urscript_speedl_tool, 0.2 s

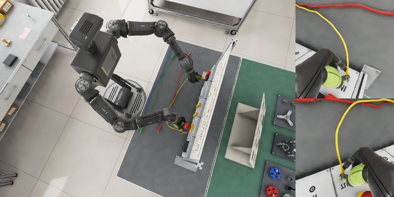R 160 1212 146, 54 43 -72, 19 78 60, 1, tips 12 36 125, 16 58 126, 7 45 65, -10 42 58, -21 41 53. L 306 1214 546, 86 49 13, 31 -71 63, 0, tips 13 -36 124, 16 -59 127, 6 -44 65, -10 -42 58, -22 -41 53. Base. Camera 1290, -7 95 30, 100 7 0

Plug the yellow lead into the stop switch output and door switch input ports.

speedl(in_tool([-0.007, 0.014, 0.019, 0.17, -0.04, 0.15]), a=5) # right
rq_move(255) # right
set_thumb([0.000, 0.000, 0.000]) # right
set_index([0.000, 0.000, 0.000]) # right
set_middle([0.000, 0.000, -0.006]) # right
set_ring([0.000, 0.000, 0.000]) # right
set_little([0.000, 0.000, 0.000]) # right
speedl(in_tool([-0.014, -0.008, 0.016, -0.15, -0.02, -0.11]), a=5) # left
rq_move(255) # left
set_thumb([0.000, 0.000, 0.000]) # left
set_index([0.000, 0.000, 0.000]) # left
set_middle([0.000, 0.000, 0.000]) # left
set_ring([0.000, 0.000, 0.000]) # left
set_little([0.004, -0.006, 0.000]) # left
set_base([0.000, 0.000, 0.00])
